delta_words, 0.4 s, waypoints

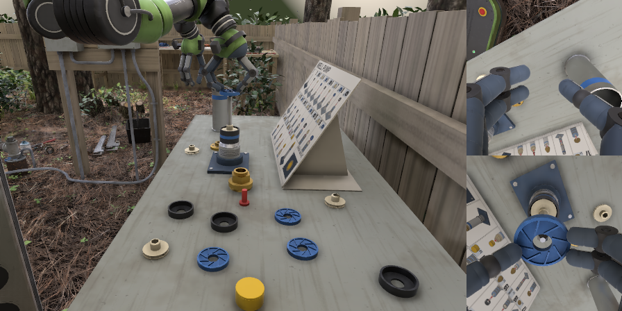R -9 158 851, 0 100 -1, -93 0 36, 39, tips 0 -29 129, 12 28 130, -12 27 130. L -133 172 1129, 0 100 0, 57 0 82, 29, tips 0 24 145, 12 -23 147, -12 -23 146. Base. Camera 365, 0 37 93, 100 -1 0

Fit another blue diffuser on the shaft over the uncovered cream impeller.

R down 57 away 1 tipaway 1 cw 1 close 15t500506498i500495498m500495498 L right 1 ccw 1 open 1t500501500i500499500m500499500 B500500500
